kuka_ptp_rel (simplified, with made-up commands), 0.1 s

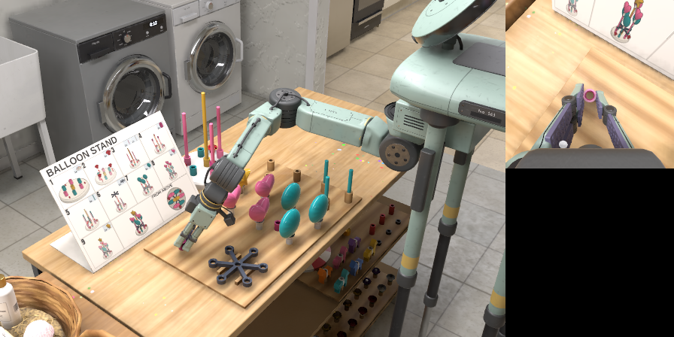R joints -7 97 -93 102 67 -79 79, 599 498 51, 41 28 -87, 55 -83 -1, 19. Torso joints 607. Base. Camera -307 1350 1068, 52 -66 -54, -79 -62 -1

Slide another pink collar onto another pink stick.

PTP_REL {A1 1.64, A2 1.76, A3 1.19, A4 1.30, A5 2.01, A6 -0.37, A7 -0.49}
GRIP(0.0)
